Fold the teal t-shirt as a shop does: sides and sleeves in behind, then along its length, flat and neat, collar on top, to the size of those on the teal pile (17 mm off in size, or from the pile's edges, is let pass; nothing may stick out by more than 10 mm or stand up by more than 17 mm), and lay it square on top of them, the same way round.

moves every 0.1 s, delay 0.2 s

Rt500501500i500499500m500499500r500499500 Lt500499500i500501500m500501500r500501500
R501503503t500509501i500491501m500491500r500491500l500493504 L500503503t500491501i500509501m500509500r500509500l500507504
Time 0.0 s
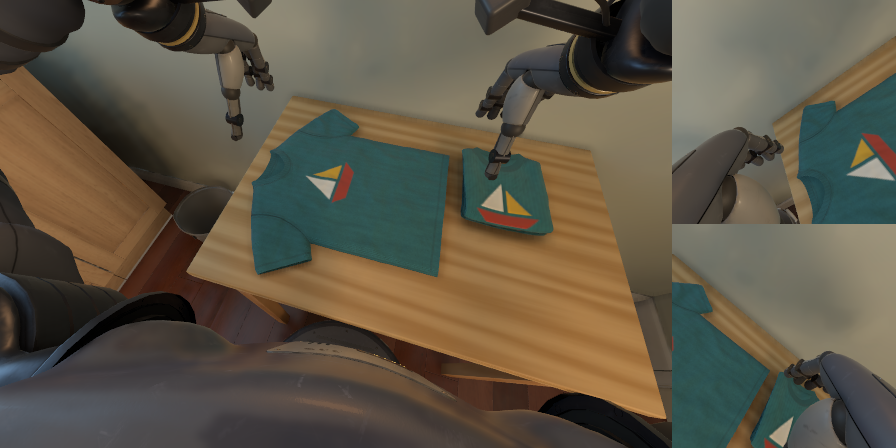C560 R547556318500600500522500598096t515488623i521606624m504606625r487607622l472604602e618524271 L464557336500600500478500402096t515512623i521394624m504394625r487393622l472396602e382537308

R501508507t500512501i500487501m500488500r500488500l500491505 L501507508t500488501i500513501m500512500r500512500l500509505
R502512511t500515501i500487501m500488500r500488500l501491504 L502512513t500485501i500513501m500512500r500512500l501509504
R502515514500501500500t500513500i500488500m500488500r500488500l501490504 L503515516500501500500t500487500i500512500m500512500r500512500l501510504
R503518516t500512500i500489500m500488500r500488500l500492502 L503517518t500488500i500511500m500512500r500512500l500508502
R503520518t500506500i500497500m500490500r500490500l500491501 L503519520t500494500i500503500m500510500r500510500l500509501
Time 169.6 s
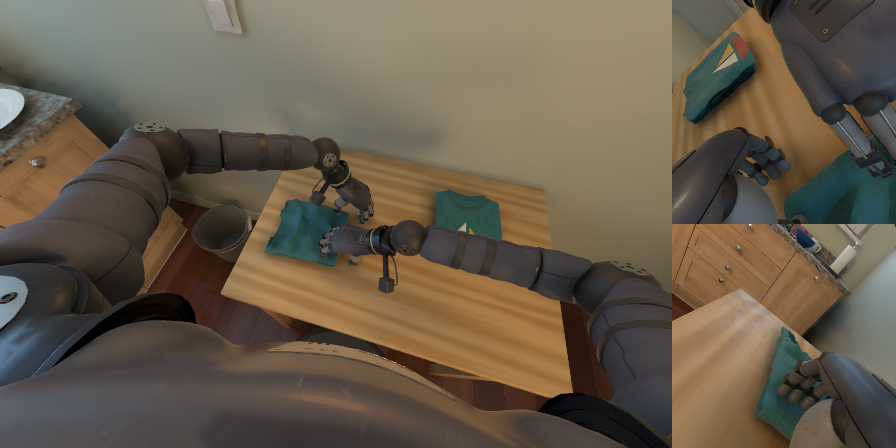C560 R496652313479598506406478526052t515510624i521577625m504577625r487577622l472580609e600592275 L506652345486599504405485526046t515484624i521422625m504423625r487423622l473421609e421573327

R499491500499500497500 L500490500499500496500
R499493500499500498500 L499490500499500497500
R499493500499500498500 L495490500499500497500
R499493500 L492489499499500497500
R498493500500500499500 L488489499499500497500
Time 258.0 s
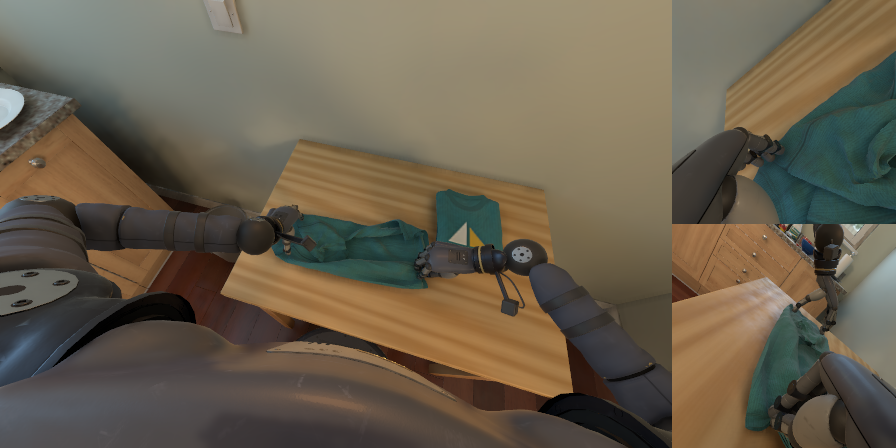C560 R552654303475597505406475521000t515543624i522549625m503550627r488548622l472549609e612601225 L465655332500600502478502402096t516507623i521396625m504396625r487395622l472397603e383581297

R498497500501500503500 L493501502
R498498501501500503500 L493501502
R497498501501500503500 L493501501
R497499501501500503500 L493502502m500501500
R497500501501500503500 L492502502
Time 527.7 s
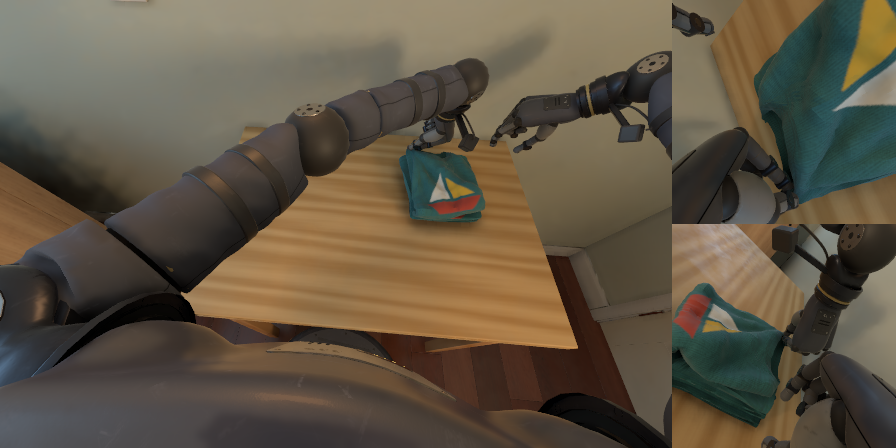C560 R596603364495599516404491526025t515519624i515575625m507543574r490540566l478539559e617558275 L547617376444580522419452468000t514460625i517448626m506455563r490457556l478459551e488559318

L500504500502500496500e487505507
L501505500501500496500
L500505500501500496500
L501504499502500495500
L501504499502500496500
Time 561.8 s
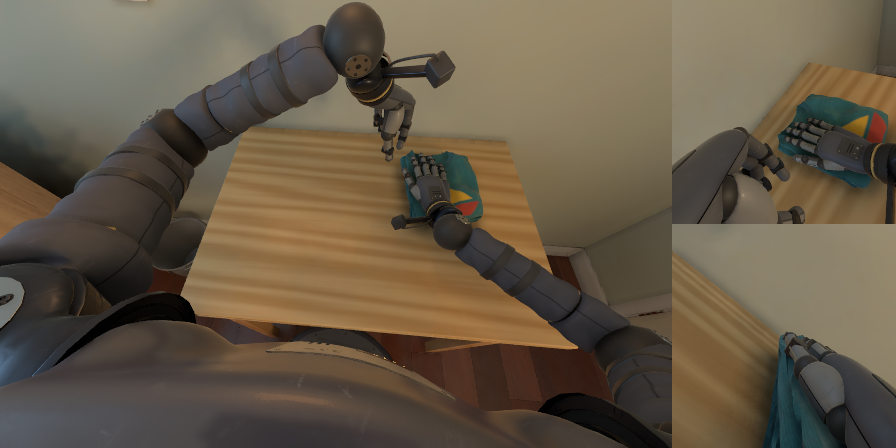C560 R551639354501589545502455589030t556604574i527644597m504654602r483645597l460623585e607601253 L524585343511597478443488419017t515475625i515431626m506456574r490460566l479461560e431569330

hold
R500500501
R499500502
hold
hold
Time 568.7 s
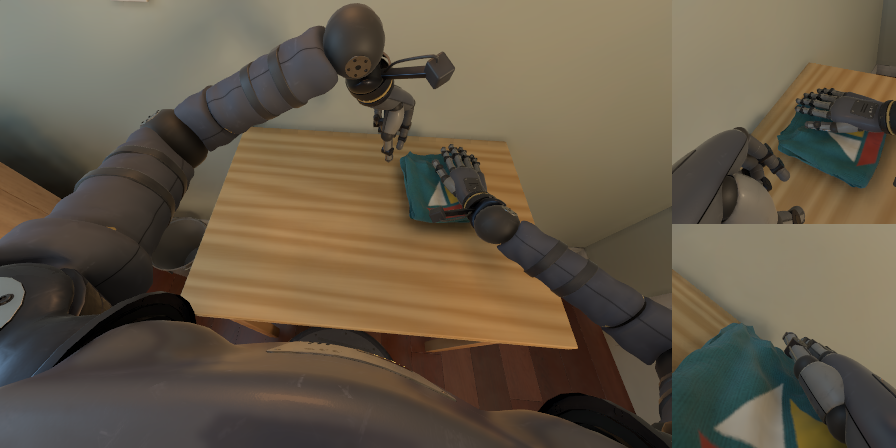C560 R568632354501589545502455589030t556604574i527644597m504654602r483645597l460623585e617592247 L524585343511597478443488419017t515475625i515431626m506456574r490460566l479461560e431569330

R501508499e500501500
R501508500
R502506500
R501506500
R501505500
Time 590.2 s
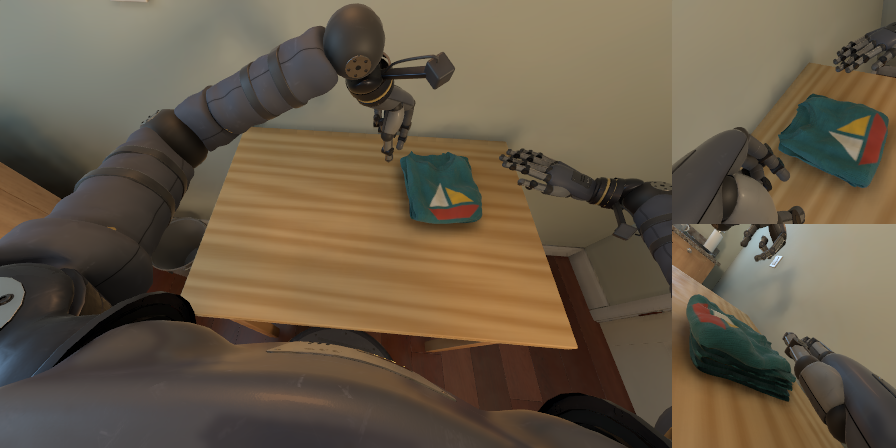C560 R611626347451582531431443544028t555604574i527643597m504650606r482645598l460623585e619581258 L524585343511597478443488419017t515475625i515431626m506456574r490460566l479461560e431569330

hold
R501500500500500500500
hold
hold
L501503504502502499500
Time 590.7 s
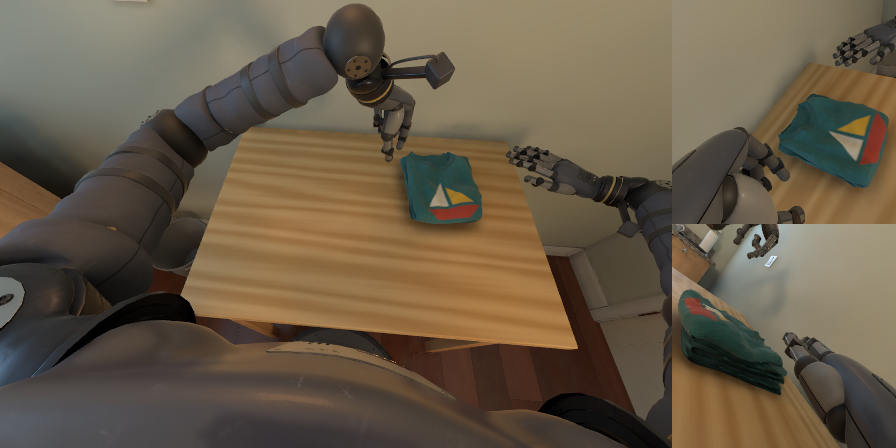C560 R615626349451581532432441544028t555604574i527643597m504650606r482645598l460623585e617580263 L524585343511597478443488419017t515475625i515431626m506456574r490460566l479461560e431569330

L502506508504504497500
L502508510505505496500
R499500500 L503508510505505496500
L504509511505505496500
L504510512506506496500
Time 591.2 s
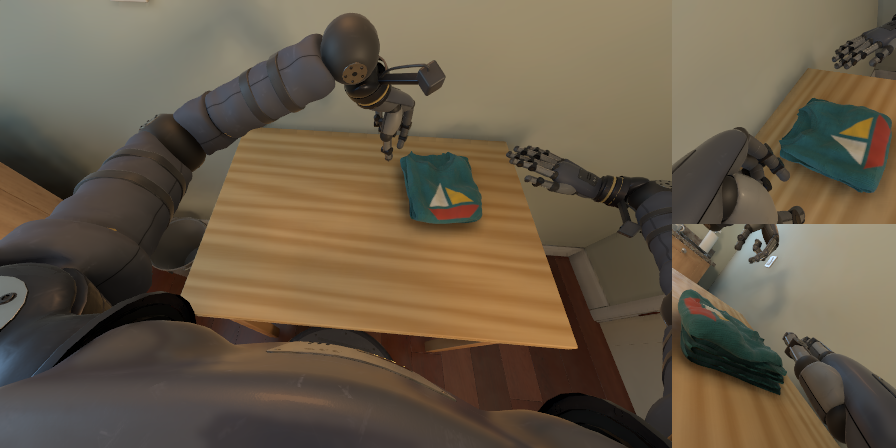C560 R615626349451581532432441544028t555604574i527643597m504650606r482645598l460623585e617580263 L525588346513597482438493421017t515475625i515431626m506456574r490460566l479461560e429571329

L503510513507506495500
L503511513507507495500
L504512514508507495500e491507496
L504513514508508494500
L504513513508508494500
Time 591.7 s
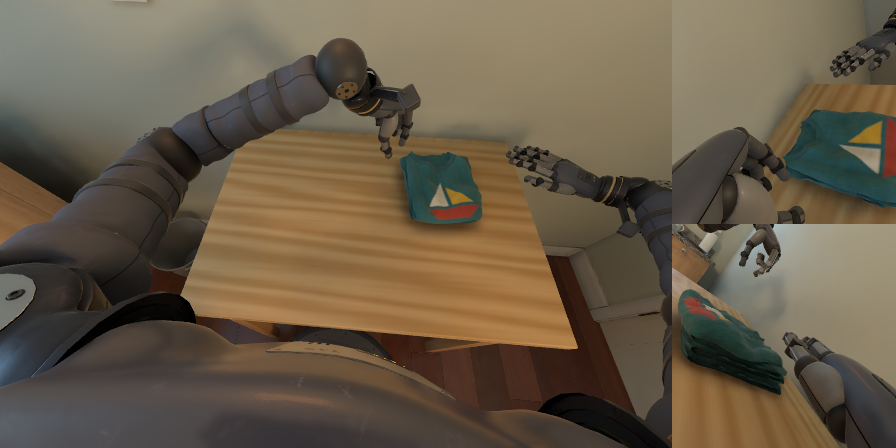C560 R615626349451581532432441544028t555604574i527643597m504650606r482645598l460623585e617580263 L527592352518598490431505428017t515475625i515431626m506456574r490460566l479461560e426576327

L504514512509508494500
L504515512509509493500
L504515512509509493500
L504515511509509493500
L505515509509509493500
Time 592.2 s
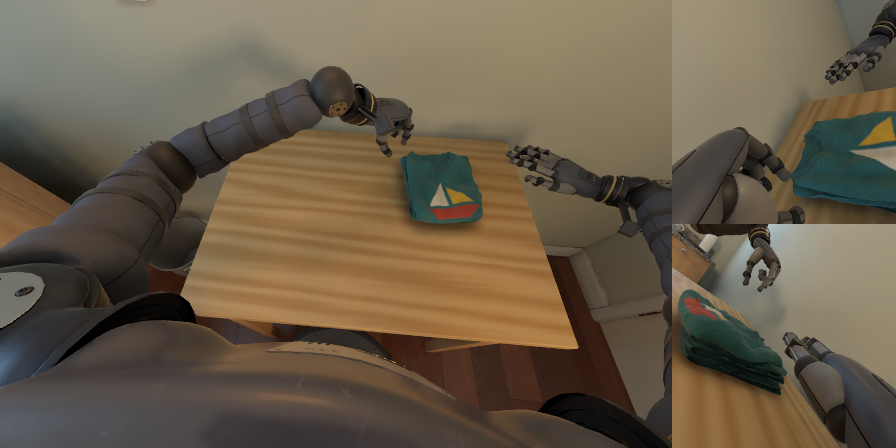C560 R615626349451581532432441544028t555604574i527643597m504650606r482645598l460623585e617580263 L530600360529596502422525443017t515475625i515431626m506456574r490460566l479461560e422580324

L505516509507508492500
L504517508506508491500
L503517508505508491500
L503517508505508491500
L504516508506507491500
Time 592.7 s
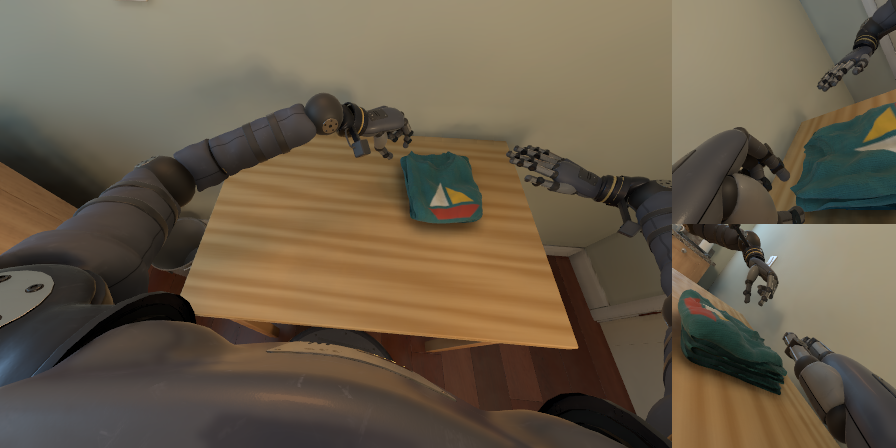C560 R615626349451581532432441544028t555604574i527643597m504650606r482645598l460623585e617580263 L533608366543590510419543461017t515475625i515431626m506456574r490460566l479461560e420585320

L504517507506507492500
L504515505506507492500
L503513504505507492500
L503512502504506493500
L504510501504505495500
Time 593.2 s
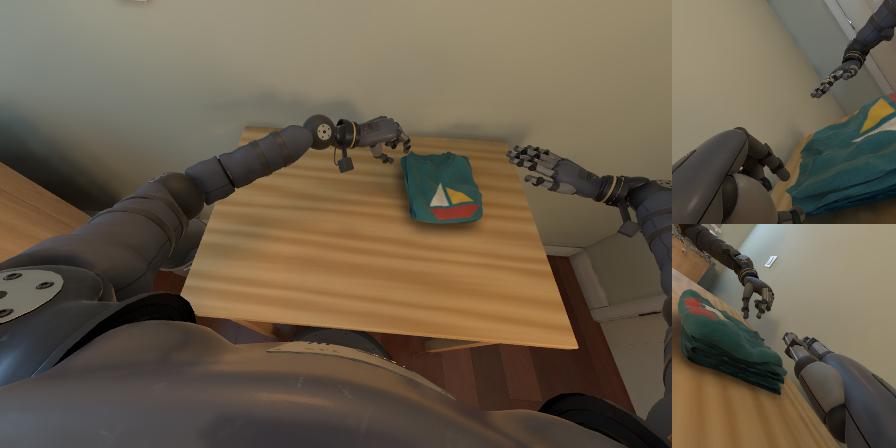C560 R615626349451581532432441544028t555604574i527643597m504650606r482645598l460623585e617580263 L535616370556582512422557475017t515475625i515431626m506456574r490460566l479461560e423593316

L504508500
L503507500501501499500
L503506500
L503506501
L503503500
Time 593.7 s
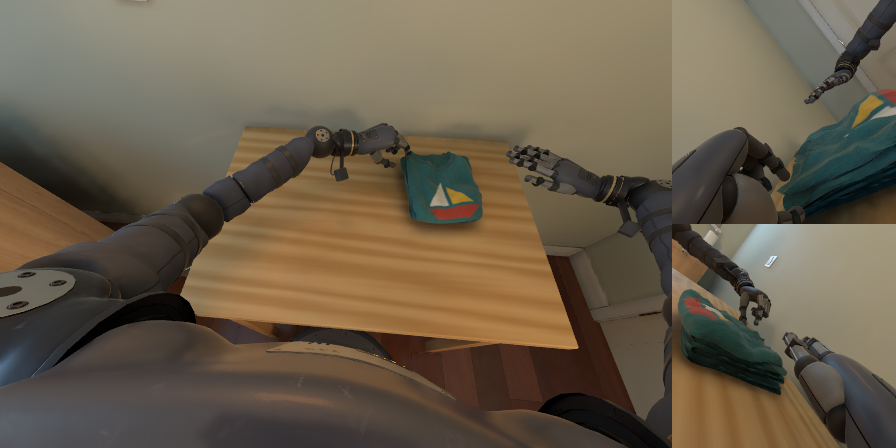C560 R615626349451581532432441544028t555604574i527643597m504650606r482645598l460623585e617580263 L537622370565575511426566485017t515475625i515431626m506456574r490460566l479461560e429601312

L503502500
L503502500
L503501500
L503501500
L503500500
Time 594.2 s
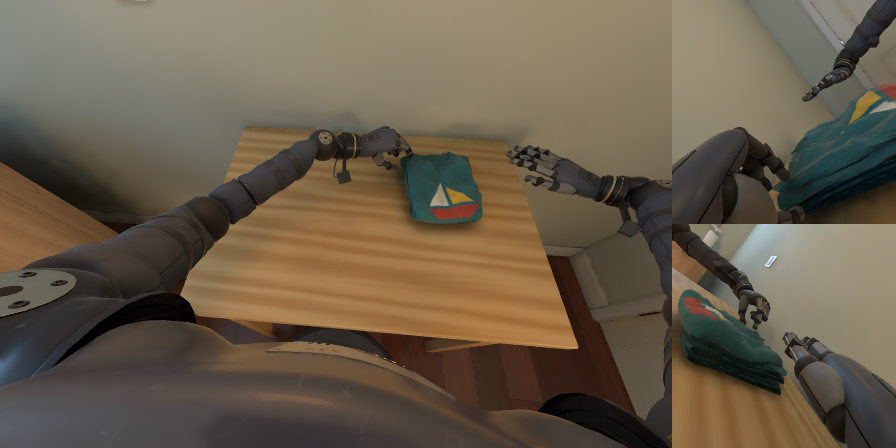C560 R615626349451581532432441544028t555604574i527643597m504650606r482645598l460623585e617580263 L539624371565575511426566485017t515475625i515431626m506456574r490460566l479461560e432601311

L503500500
L502500500
L502500500
hold
L501500500
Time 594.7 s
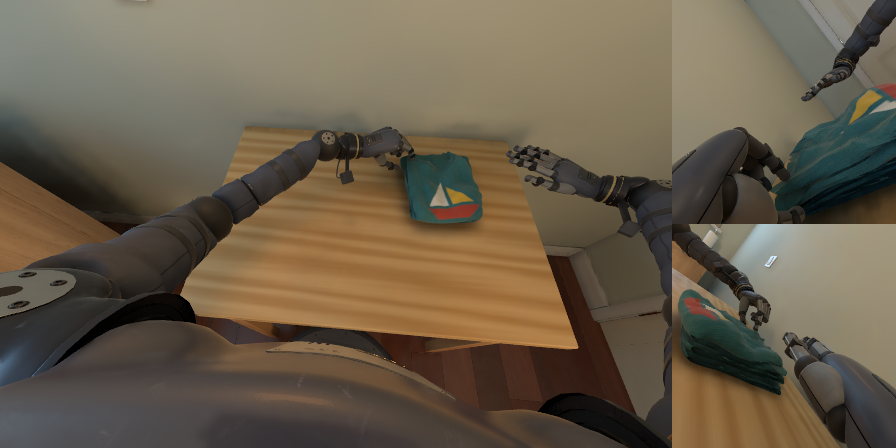C560 R615626349451581532432441544028t555604574i527643597m504650606r482645598l460623585e617580263 L541624371565575511426566485017t515475625i515431626m506456574r490460566l479461560e433602311

Rm500499500
Rm500503496
hold
Lt500495500i500505500
L500501500i500506500
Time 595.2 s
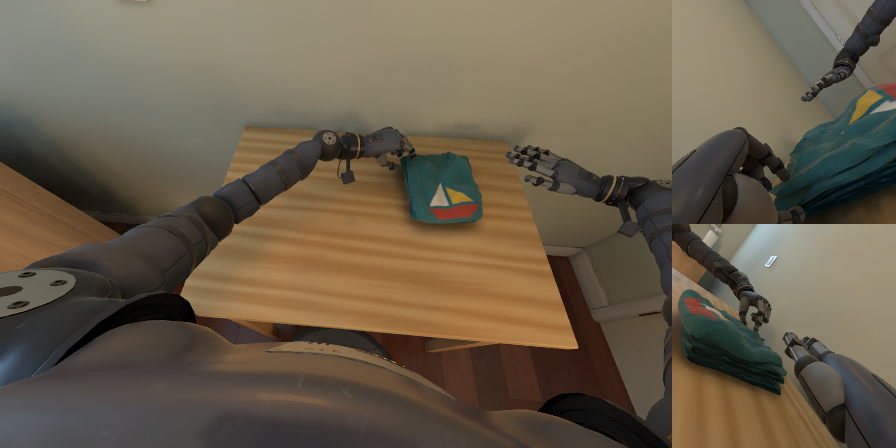C560 R615626349451581532432441544027t555604574i527643597m505648608r482645598l460623585e617580263 L541624371565575511426566485017t515475625i515431626m506456574r490460566l479461560e434602311

L500502500t500495500i500507500
Lt499495500i500507500
L500501500t500496500i501507500
L500500500t500495500i501507500
Lt500495500i501507500
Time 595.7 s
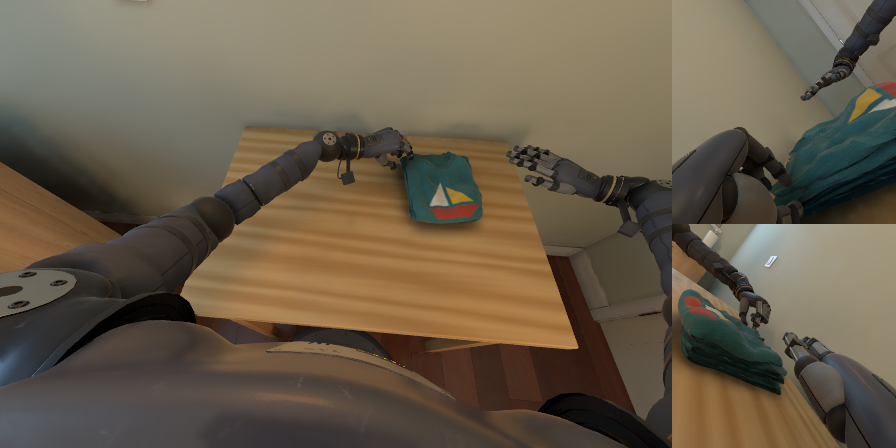C560 R615626349451581532432441544028t555604574i527643597m504650606r482645598l460623585e617580263 L541625371565575511426566485007t515469625i515439626m506456574r490460566l479461560e434602311

L501499500t500495500i501507499
Lt500495500i501507498
L500499500t500495500i501506499
L500499500t500494500
Lt500493499
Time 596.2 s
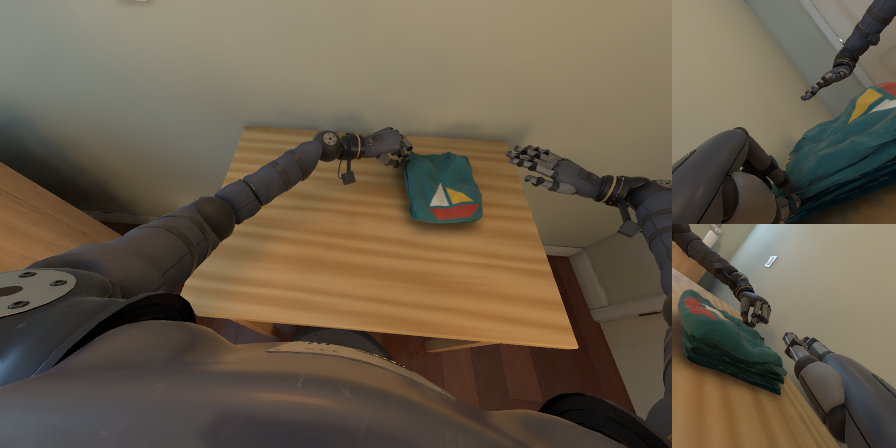C560 R615626349451581532432441544028t555604574i527643597m504650606r482645598l460623585e617580263 L542625371565575511426566485000t515463625i517449625m506456574r490460566l479461560e434602311

L500499499t500492499
Lt501489496i501509497
Lt503473488i504524488m500500497r500499498l500500498
Lt506460478i508537476r500500497
Lt508457474i509539472m500500497r500500497l501500497
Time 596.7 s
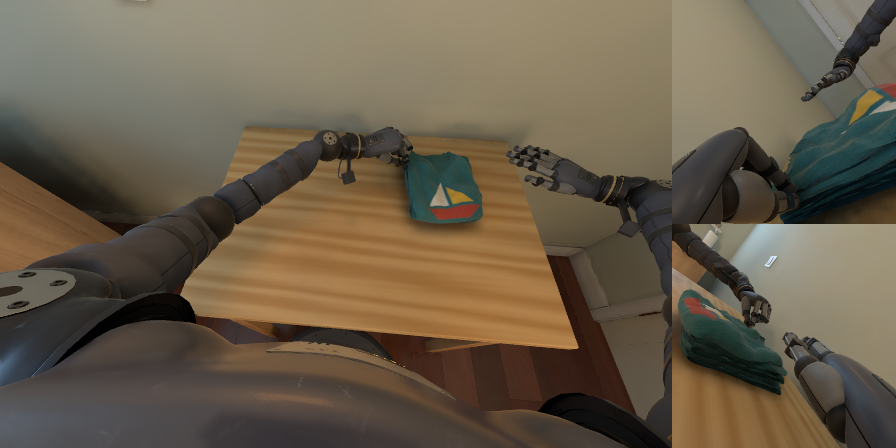C560 R615626349451581532432441544028t555604574i527643597m504650606r482645598l460623585e617580263 L542624371565575511426566485000t514460626i517450625m506456574r490460566l479461560e434602311

L500499500m500500497r500500497
Lt511469481i506525480m500500497r500500497l501499497
Lt511475485i504518486m500500497r500500497
Lt511478487i502510492m500500497r500500497l500500498
Lt511478486i503512490m500500497r500499497l500500498
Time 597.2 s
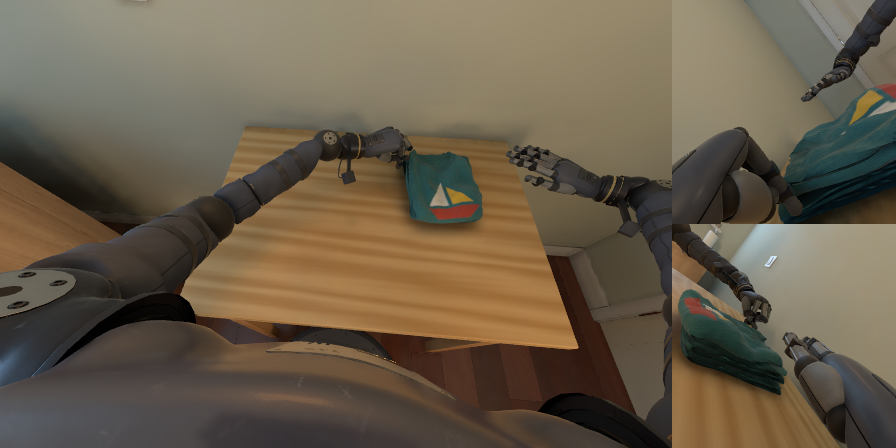C560 R615626349451581532432441544028t555604574i527643597m504650606r482645598l460623585e617580263 L542624371565575511426566485000t509442617i522475612m506454569r490460562l479460556e434601312

Li503513488m500500498l500500498
Lt510480487r500499498l500499498
Lt509481489i503512490
Lt508483490i502509493m500501499r499499499l500499499
Li502510491r499499499l500499499
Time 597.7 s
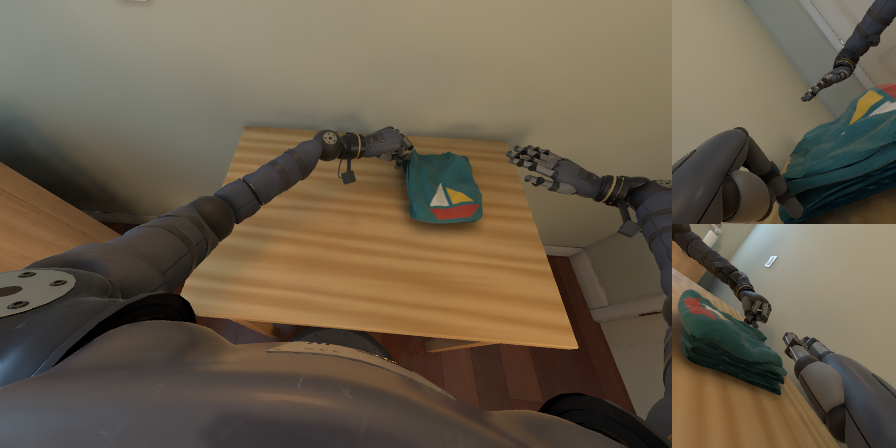C560 R615626349451581532432441544028t555604574i527643597m504650606r482645598l460623585e617580263 L542624371565575511426566485000t510438615i522475612m506450569r491459557l479459552e434601312

Lt508483489i503513489r499499499
Lr500498499
Li503511491
Li503512489
hold
Li503512490
Lt507484490i502509492
Li502510491
hold
Li502510492
hold
hold
Li503513489
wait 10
Li503512490
hold
hold
hold
hold
Rm500499500
Rm500503496
L500500501
L500500502
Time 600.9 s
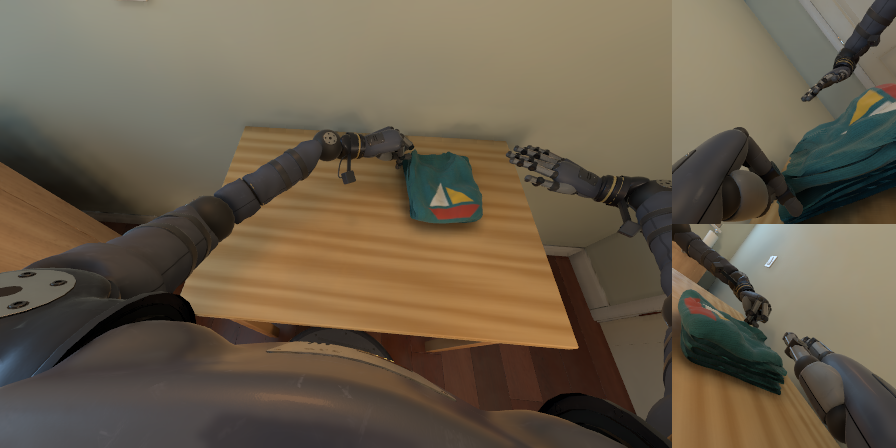C560 R615626349451581532432441544027t555604574i527643597m505648608r482645598l460623585e617580263 L542624371565575511426566485000t511437615i521474614m506449569r490457556l478458551e434601312

L500500502
L499500502
L499500503
L500500503
L500501503
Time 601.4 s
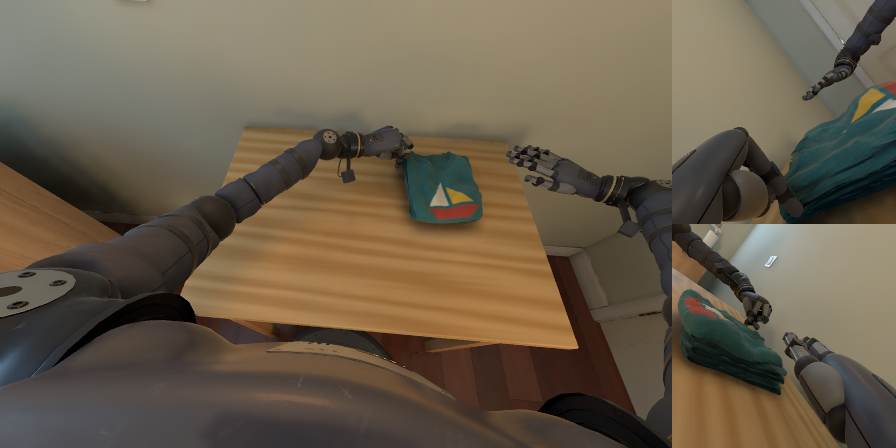C560 R615626349451581532432441544028t555604574i527643597m504650606r482645598l460623585e617580263 L541624372565575511426566485000t511437615i521474613m506449569r490457556l478458551e434601312

L500501503t504520510i495476512m500504500r500501502l501501502
L500500503t503521509i496475512m500505502r500502505l501502505
L500499503t505498499i500499501r500502505
L500500502t509477486i505519486m501502499r500500502l500500501e499497502
Lt510471482i506526479m501500497r500499498l500499498
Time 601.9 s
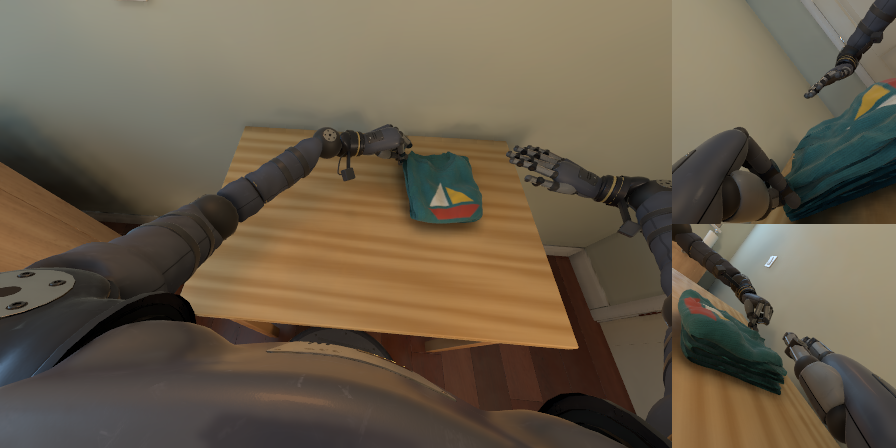C560 R615626349451581532432441544028t555604574i527643597m504650606r482645598l460623585e617580263 L541624373565575511426566486000t509449621i519462620m506453571r490458559l479460554e436601312

L499500501t510475484i505522482
Lt511478486i503512489m500500498r500499497l500499498
Lt511479487i503511491l500499498
L500500500t506515507i496476513
Lt505513506i497478512m500502500r500501500l501500500
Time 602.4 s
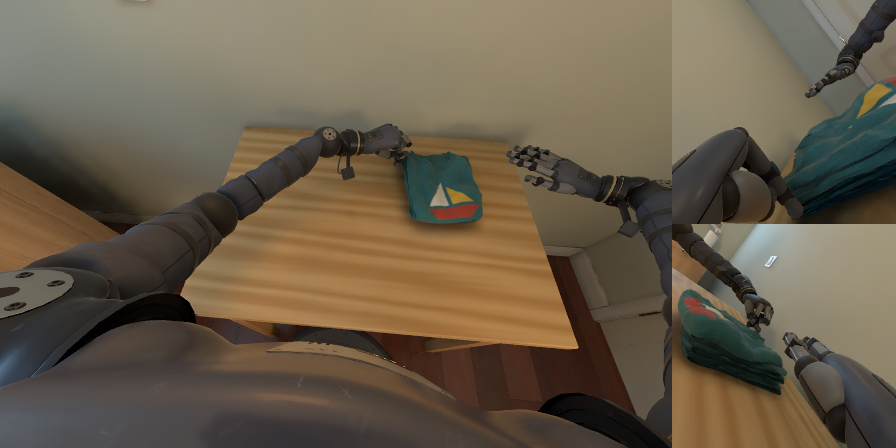C560 R615626349451581532432441544028t555604574i527643597m504650606r482645598l460623585e617580263 L541624374565575511426566485000t509440616i522475612m506451568r490457558l478459553e436600313

Lt505515506i498479510m500503501r500501502l501501502
Lt506496498i502503498m500504501r500501504l501501503
Lt508481490i505519487m500502500r500500502
Lt510470482i507527479m500501498r500500499l500500499
Li506522482m500500497r499499497
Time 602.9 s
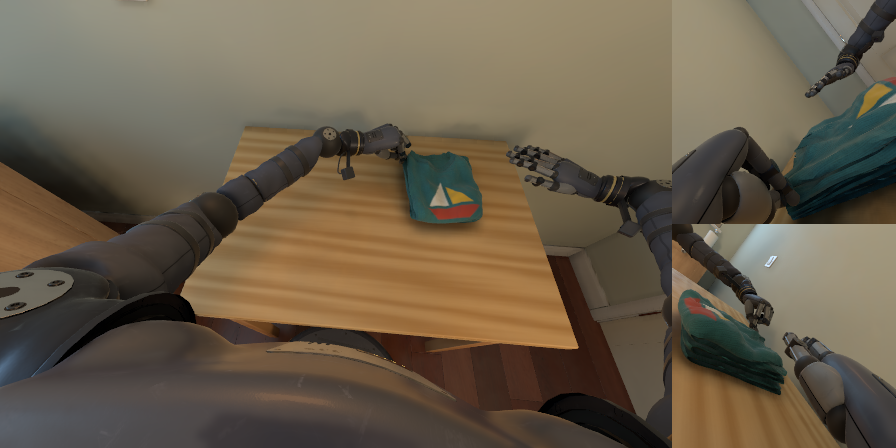C560 R615626349451581532432441544028t555604574i527643597m504650606r482645598l460623585e617580263 L541625374565575511426566485000t508448620i519463620m506455570r490458560l479459554e436600313

L498499500t511475485i504518485m500500497l500500498
L495499500t511478487i502510491m500500498r500499498l500499498
L491498499t507508506i496480512l500499499
L489497499i496481512m500503500r500501502l500500502
L488495499t506515506i497477511m500505501r500502504l501501504
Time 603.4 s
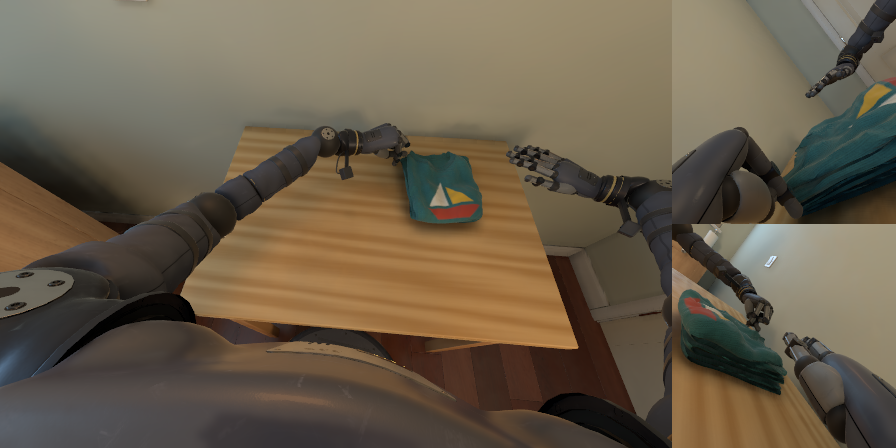C560 R614626349451581532432441544028t555604574i527643597m504650606r482645598l460623585e617580263 L540624374565575511426566486000t509441616i522476612m506452568r490457557l478459552e435600313

L489494498500500501500i498482508m500504503r500502506l501502505
L489493498499500502500t506510503i499485506m500503503r500501505l501501504
L490491497499500503500t505508502m500501503r500500504l500501503
L491490496499500504500m500500503l500500502
L492488496499500504500t505506502i500491503r500500502
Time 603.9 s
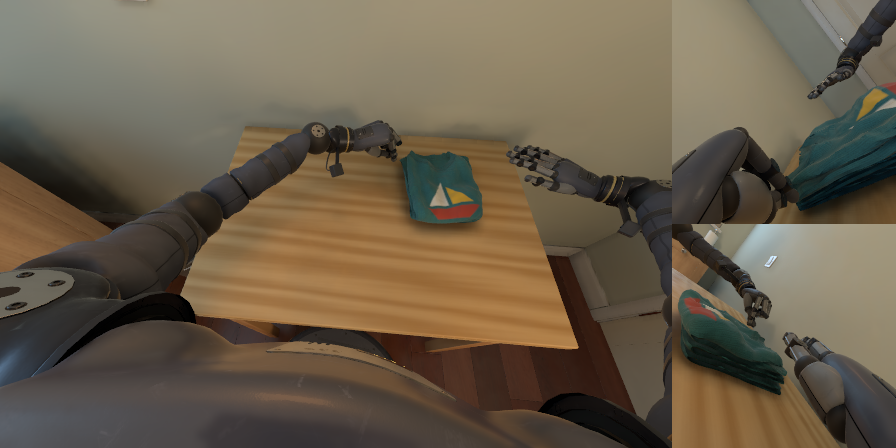C560 R615626349451581532432441544028t555604574i527643597m504650606r482645598l460623585e617580263 L534621373563577511425564485000t508451621i519458622m506457571r490460563l479461557e429599313

L493489496499500503500t505504502i501493503r500500501
L494489496500500503500m500500499
L495490495500500503500t504504501r500500499
L496490496t504504501e491488505
L498494497499500501500t504502501i501495502m500500498r500500497l500500498e495491504
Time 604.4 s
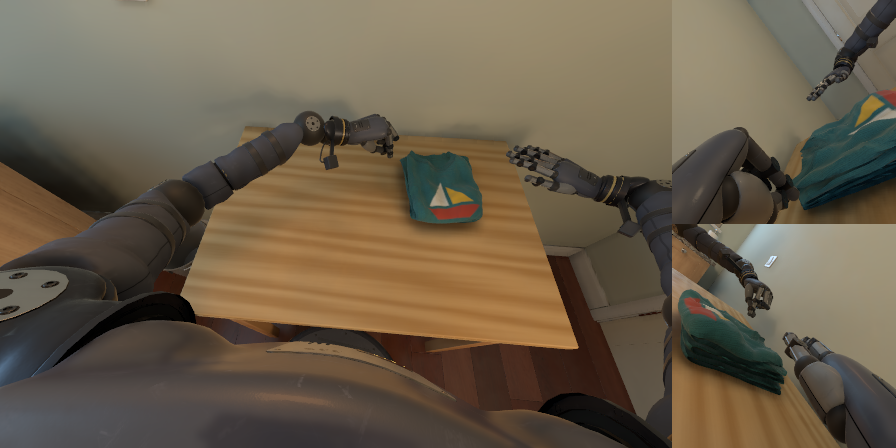C560 R615626349451581532432441544028t555604574i527643597m504650606r482645598l460623585e617580263 L530616371559580510421560484000t509452621i520457623m506456574r490459566l479461559e422594315

Lt503502501m500500497
Lm500500497r500500497l500500498
Lm500500498r500499498l501499498
L500499500t502502501i501496502
Lt501504501i501492503
Lt499516504i501479505m500502512r500502504l501501501
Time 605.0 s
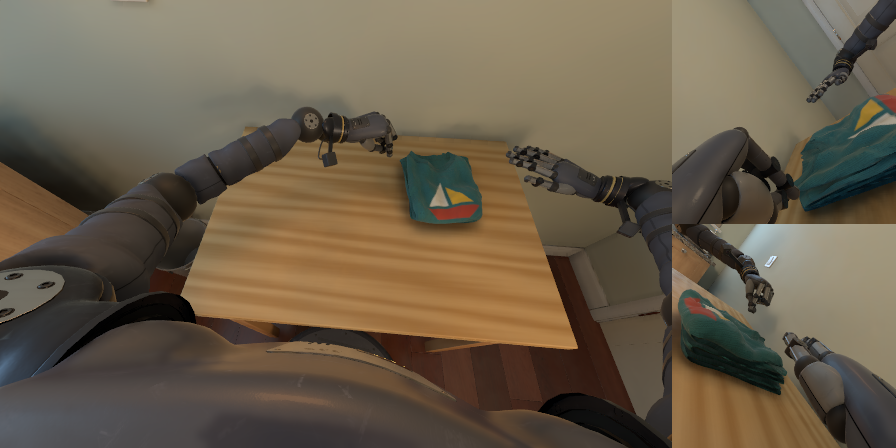C560 R614626349451581532432441544028t555604574i527643597m504650606r482645598l460623585e617580263 L529614370557582510420558484000t509452620i520455624m506456569r490459561l479460556e419591316

Lt500538506i503460505m499490537r499501529l502505514
Lt502546503i502449499m498460552r497473556l500494540
Lt504543497i501463496m498438539r496439552l495461550
Lt504526496m499451516r499442527l490434529
Li500490497l494448506
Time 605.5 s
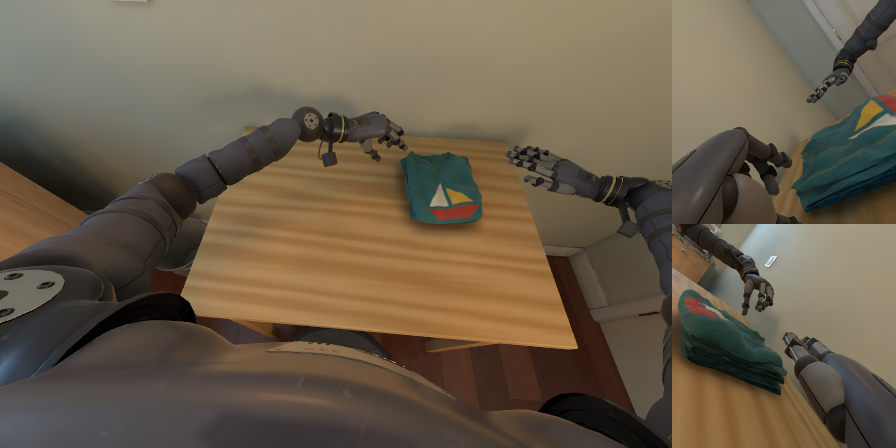C560 R615626349451581532432441544028t555604574i527643597m504650606r482645598l460623585e617580263 L529614370557582510420558484058t510494626i523408628m505433619r488448609l479461587e419591317

Li500492497m500492499r501486498l498477495
Lt501501500i499494498r500491499l500491496
hold
Lt501500500
hold
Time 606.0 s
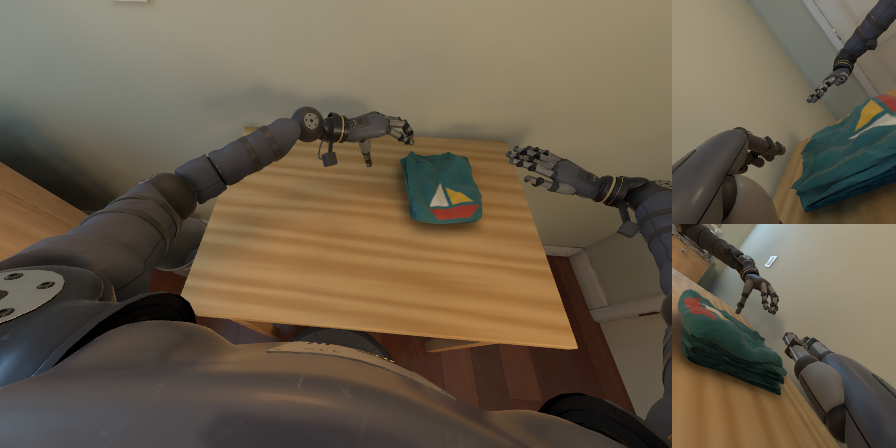C560 R615626349451581532432441544028t555604574i527643597m504650606r482645598l460623585e617580263 L529614370557582510420558484096t514513623i522397625m504394625r488394622l473400604e419591317

Lt501493501i499507500m500508500r500507500l500507504
L500500500t501484501i499512500m500513500r500512500l500510505
Rm500499500 L501500500501501499500t501484501i500512500m500513500r500510499l500511504
Rm500503496 L501501500501501498500t500487500i500512500m500512500r500510499l500512502
Lt500486500i500513500m500512500r500511500l500512501
L501501500500500498500t500486500i500512500m500512500r500513500l500512500
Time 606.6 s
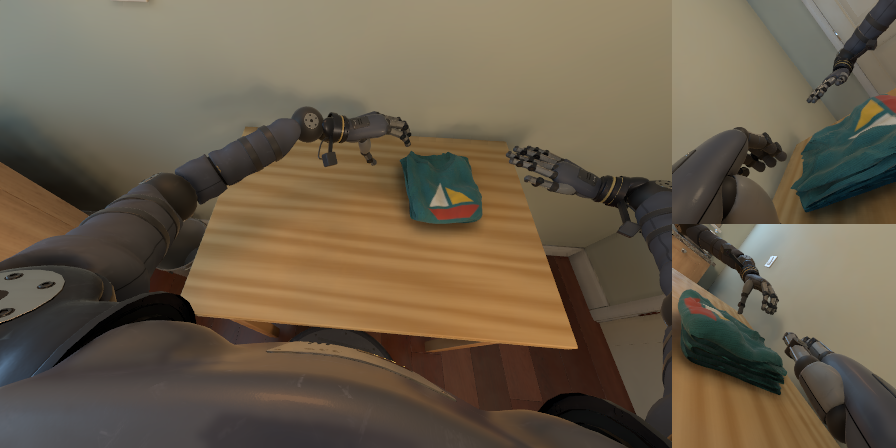C560 R615626349451581532432441544028t555604574i527643597m504649607r482645598l460623585e617580263 L529614370558581510420558484076t515498624i521408625m504406625r488404622l472408608e419591316

L501501500t500488500i500512500m500512500r500512500l500505500
L501503500500500498500t500497500i500505500m500506500r500512500l500504500
L502502500501501498500t500498500i500504500m500505500r500505500
L502503500501501497500t500498500i500502500m500503500r500504500
L502503500t500493499i500505499
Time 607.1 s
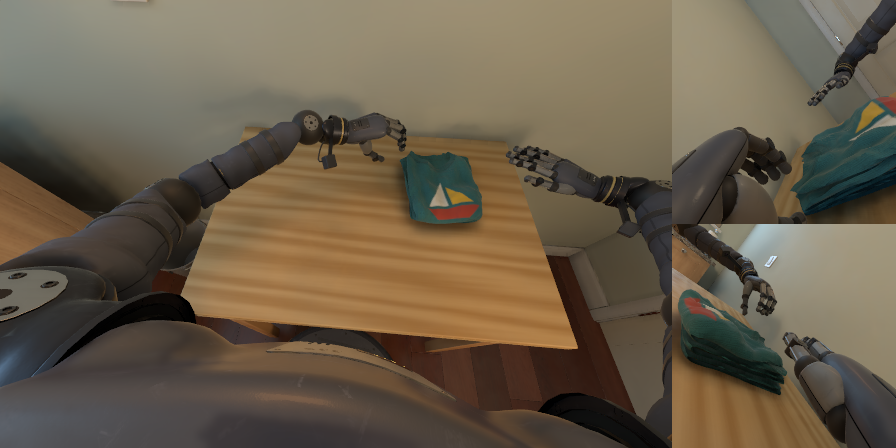C560 R615626349451581532432441544028t555604574i527643597m504650607r482645598l460623585e617580263 L530615370560579510422561485041t515481624i521426625m504424625r488423621l472423609e420594315

L503504499500501498500t500499500i500501500
L503503500500501497500t500492499i500504500m500503500
L503504500500500497500t500502500i500499500m500501500
L503504500501500497500i500498500
L504504500501501497500t500504501m500499500
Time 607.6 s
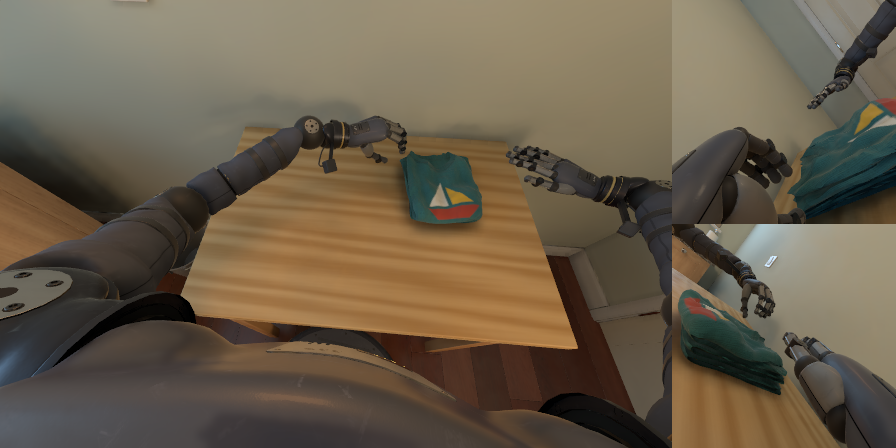C560 R615626349451581532432441544028t555604574i527643597m504650606r482645598l460623585e617580263 L532616370564576509425565487033t515476624i521429625m504428625r488427621l472425609e423597313

L504505500500501497500
L505506500500501497500
L505507500501500497500
L506509499501500497500
L506510500500500497500
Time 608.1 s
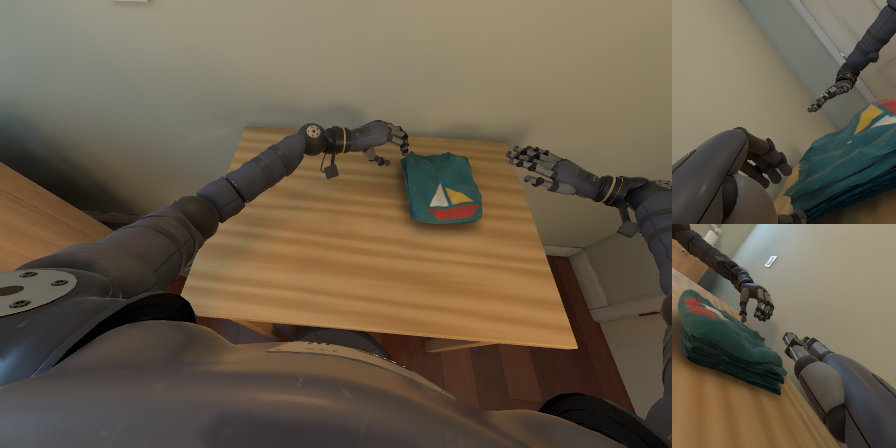C560 R615626349451581532432441544028t555604574i527643597m504650606r482645598l460623585e617580263 L534619370568572509429569488036t515479625i521428625m504428625r488427621l472425609e427601311

L506509500500500497500
L507509500501500497500
L507507500501500497500
L507504500
L507502500500500499500
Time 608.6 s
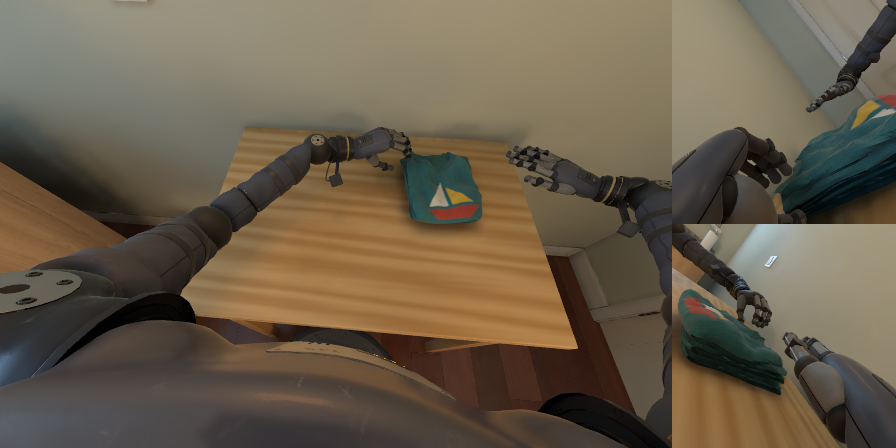C560 R615626349451581532432441544028t555604574i527643597m504650606r482645598l460623585e617580263 L538624370572568510433573489036t515479625i521428625m504428625r488427621l472425609e433605308

L507500500
L507499500
L507499500
L506499500
L506499500
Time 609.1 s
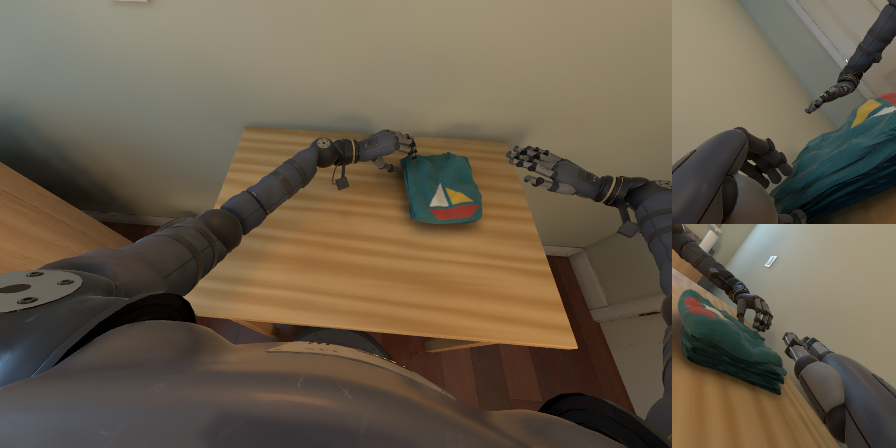C560 R615626349451581532432441544028t555604574i527643597m504650606r482645598l460623585e617580263 L541625370574567510434575489036t515479625i521428625m504428625r488427621l472425609e437606307

L505499500
L505499500
L505498500
L504498500
L503498500
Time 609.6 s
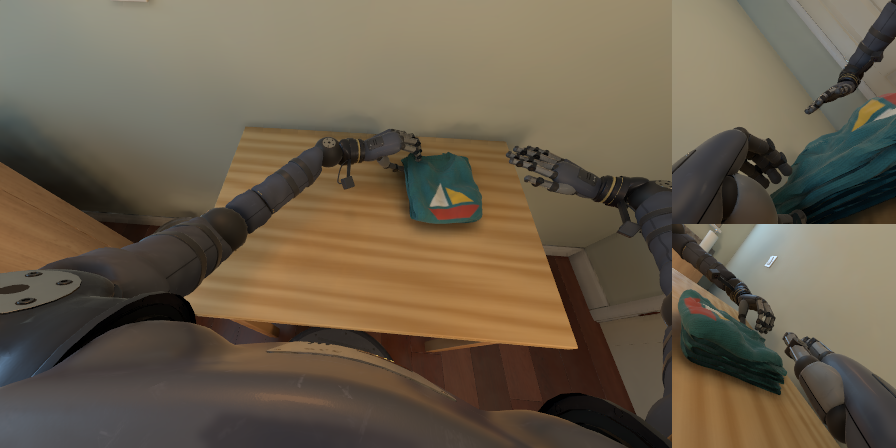C560 R615626349451581532432441544028t555604574i527643597m504650606r482645598l460623585e617580263 L544624370574567510434574489036t515479625i521428625m504428625r488427621l472425609e440606308

L503498500
L503498500
L503498500
L503498500
hold
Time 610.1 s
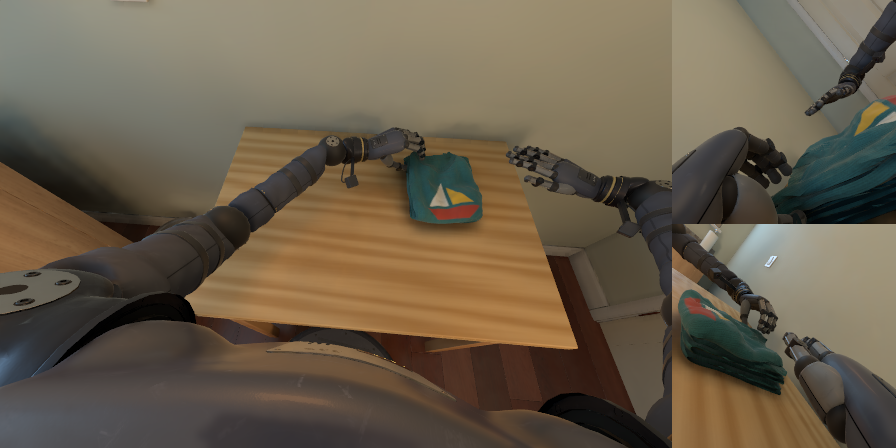C560 R615626349451581532432441544028t555604574i527643597m504650606r482645598l460623585e617580263 L546623370574567510434574489036t515479625i521428625m504428625r488427621l472425609e441605308

hold
L500499500
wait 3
L499500500
L498500500
L497500500t500499499
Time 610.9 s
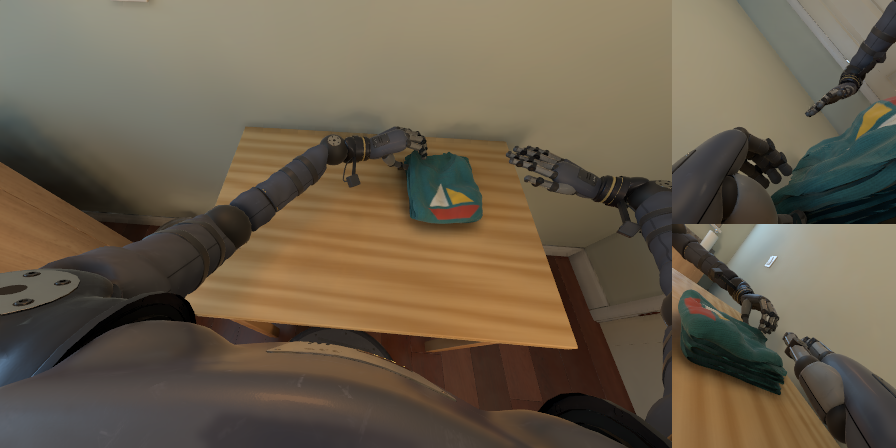C560 R615626349451581532432441544028t555604574i527643597m504650606r482645598l460623585e617580263 L547622370574567510434574489036t515479625i521428625m504428625r488427621l472425609e442605309

L497500500
L497500500t499500500
L497499500t500501500
L497499500
L498499500e495498502
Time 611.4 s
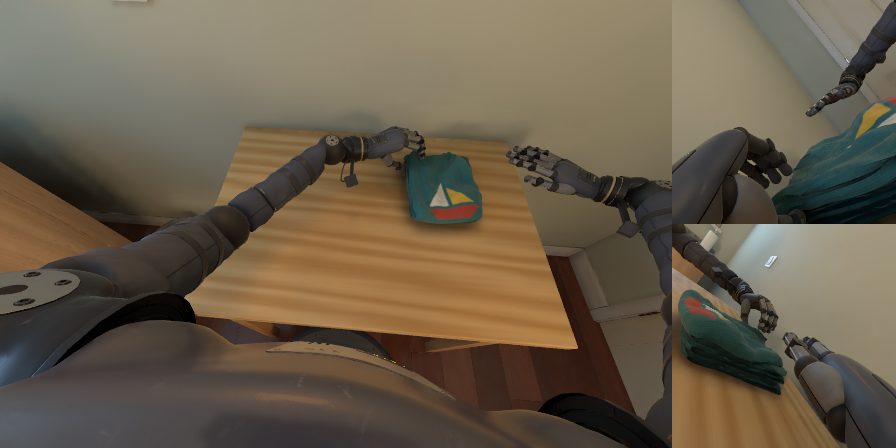C560 R615626349451581532432441544028t555604574i527643597m504650606r482645598l460623585e617580263 L546622370574567510434575489036t515478624i521428625m504428625r488427621l472425609e441605308

L499498500
L499496500
L500496500
L501497500
L502498500
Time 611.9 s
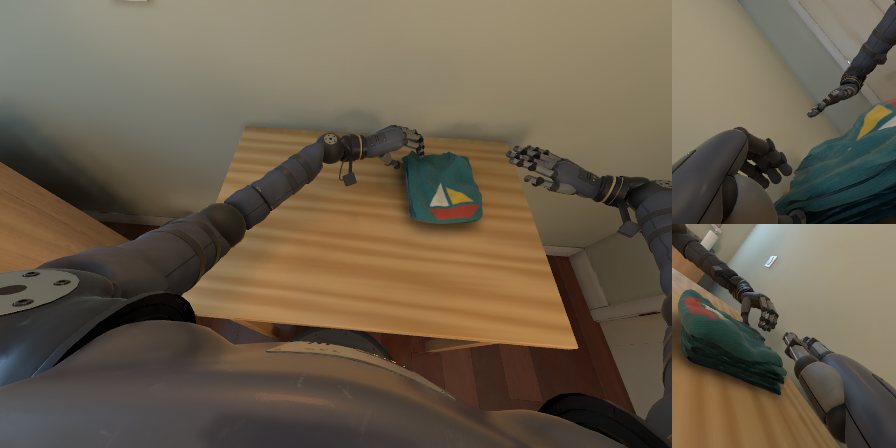C560 R615626349451581532432441544028t555604574i527643597m504650606r482645598l460623585e617580263 L545621370574567510434574489036t515479624i521428625m504428625r488427621l472425609e439604309

L502498500
Rm500499500 L502498500
Rm500503496 L502499499
hold
hold
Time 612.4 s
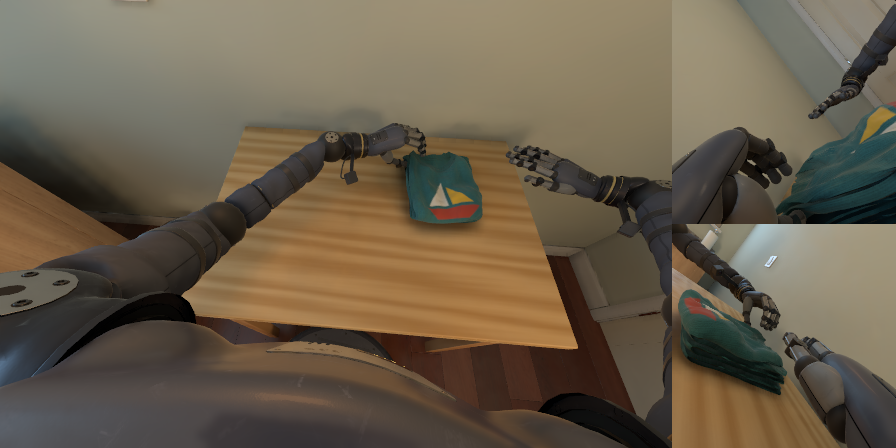C560 R615626349451581532432441544027t555604574i527643597m505648608r482645598l460623585e617580263 L546620371574567510434574489036t515479624i521428625m504428625r488427621l472425609e439604310

hold
L501500500500500502500t500496500i500504500m500505500r500505500l500505500
L502501500499500505500
L501502500499500506500i500504500m500505500r500505500l500505500
L500502500499500506500t500497500i500504500m500505500r500505500l500505500
